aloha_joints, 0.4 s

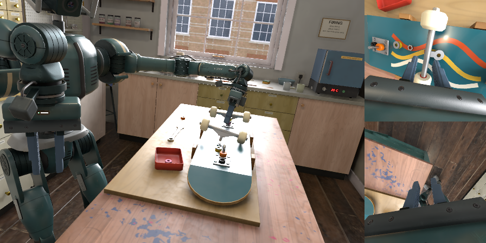R joints 125 46 -125 80 -65 87 -122, 519 -326 238, 0 0 -100, -53 -85 0, 26. L joints 84 63 -78 63 -73 96 21, 499 441 149, -3 -38 -92, -34 87 -35, 33. Torso joints 417. Base. Camera 946 -551 492, -53 78 -32, 81 58 10
[1.463, 1.100, -1.362, 1.096, -1.273, 1.682, 0.364, 0.30, 2.189, 0.802, -2.184, 1.394, -1.136, 1.519, -2.132, 0.23, 0.417, 0.000, 0.000, 0.000]

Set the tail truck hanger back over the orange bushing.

[1.421, 1.128, -1.357, 1.113, -1.239, 1.632, 0.408, 0.30, 2.189, 0.802, -2.184, 1.395, -1.136, 1.519, -2.131, 0.23, 0.417, 0.000, 0.000, 0.000]
